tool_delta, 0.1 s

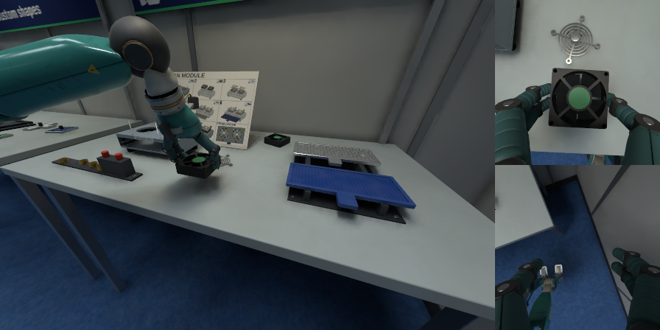R 420 51 -62, 20 96 17, 80 -7 -59, 103, tips 0 -61 146, 12 60 146, -12 60 146. L -123 184 366, 11 93 35, 95 0 -30, 74, tips 0 48 145, 12 -43 147, -12 -43 147. Base. Head 34 28. Camera 246, 0 47 88, 100 0 0

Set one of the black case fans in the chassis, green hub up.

R500500501500500500501t500500500i500501501m500501501 L516543477497498508485t500476497i500520497m500520497
